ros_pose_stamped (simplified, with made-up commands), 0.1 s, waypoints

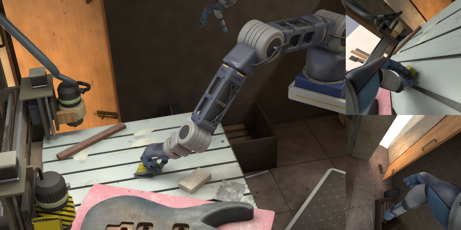R 648 127 998, 0 0 -100, 100 0 0, 81, tips 13 -10 103, 18 89 104, 3 90 105, -11 90 102. L 495 726 822, 23 4 -97, -96 -16 -24, 13, tips 12 -27 104, 21 -52 106, 5 -53 105, -8 -35 51. Camera -395 1760 1914, 51 -66 -55, -82 -57 -7
right_pose: {position: {x: 0.6483, y: 0.1270, z: 0.9982}, orientation: {x: -0.707, y: -0.707, z: 0.001, w: 0.000}}
right_gripper: {position: 0.0806}
right_thumb: {thumb_x: 0.0125, thumb_y: -0.0103, thumb_z: 0.1033}
right_index: {index_x: 0.0178, index_y: 0.0890, index_z: 0.1043}
right_middle: {middle_x: 0.0033, middle_y: 0.0896, middle_z: 0.1053}
right_ring: {ring_x: -0.0106, ring_y: 0.0899, ring_z: 0.1022}
left_pose: {position: {x: 0.4955, y: 0.7255, z: 0.8224}, orientation: {x: -0.757, y: 0.643, z: -0.078, w: 0.090}}
left_gripper: {position: 0.0132}
left_thumb: {thumb_x: 0.0125, thumb_y: -0.0268, thumb_z: 0.1041}
left_index: {index_x: 0.0209, index_y: -0.0523, index_z: 0.1056}
left_middle: {middle_x: 0.0050, middle_y: -0.0530, middle_z: 0.1048}
left_ring: {ring_x: -0.0084, ring_y: -0.0345, ring_z: 0.0515}

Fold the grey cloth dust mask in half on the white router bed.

right_pose: {position: {x: 0.6485, y: 0.1265, z: 0.9984}, orientation: {x: -0.707, y: -0.707, z: 0.001, w: 0.000}}
left_pose: {position: {x: 0.4954, y: 0.7256, z: 0.8374}, orientation: {x: -0.761, y: 0.647, z: -0.032, w: 0.037}}
left_gripper: {position: 0.0295}
left_thumb: {thumb_x: 0.0125, thumb_y: -0.0178, thumb_z: 0.1041}
left_index: {index_x: 0.0199, index_y: -0.0603, index_z: 0.1046}
left_middle: {middle_x: 0.0050, middle_y: -0.0610, middle_z: 0.1048}
left_ring: {ring_x: -0.0084, ring_y: -0.0341, ring_z: 0.0550}
